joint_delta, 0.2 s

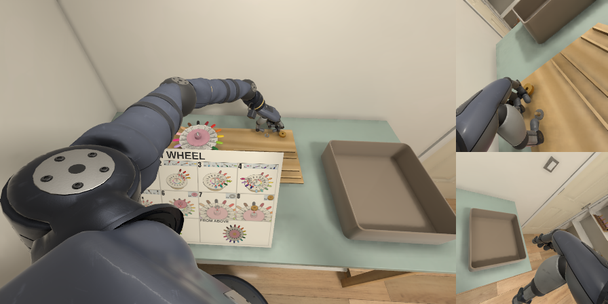R joints 103 52 -70 122 78 -98 67, 475 -183 417, 0 0 -100, 100 0 0, 96, tips 15 -12 123, 21 106 124, 4 106 125, -13 107 122, -28 104 102. L joints 70 39 -95 42 131 -46 -69, 663 332 28, 0 -1 -100, -65 76 0, 19, tips 17 -24 107, 17 -71 108, 6 -44 74, -10 -40 66, -21 -39 59. Torso joints 719. Base. Head 43 51. Camera 106 51 644, 46 42 -78, 68 -74 0

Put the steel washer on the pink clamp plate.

L492493506486502498491501t500501500i500500499m500500500r500500500l500499500 E500500
